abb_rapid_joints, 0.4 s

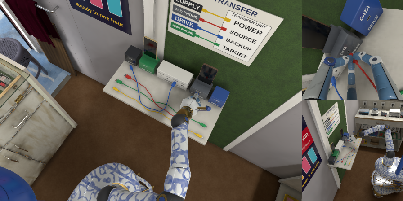R joints 75 44 83 108 87 -29 57, 665 -129 42, 82 -3 -57, -57 1 -82, 4, tips 0 -6 143, 12 3 145, -12 2 145. Torso joints 339. Base. Camera 127 -157 1089, 37 19 -91, 48 -88 1
MoveAbsJ [74.9,44.3,83.4,107.6,86.5,-28.8,57.4], vmax, fine, tool0;
g_MoveTo 4.5;
Set_thumb [0.0,-6.5,142.9];
Set_index [11.9,2.6,144.6];
Set_middle [-11.9,2.4,144.6];
Set_torso [338.6];
Set_base [0.0,0.0,0.0];

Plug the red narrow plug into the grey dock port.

MoveAbsJ [72.4,44.8,81.9,105.6,85.9,-29.4,57.9], vmax, fine, tool0;
g_MoveTo 0.0;
Set_thumb [0.0,-5.6,142.6];
Set_index [-1.9,1.1,137.6];
Set_middle [1.2,1.1,138.5];
Set_base [0.1,0.1,0.0];
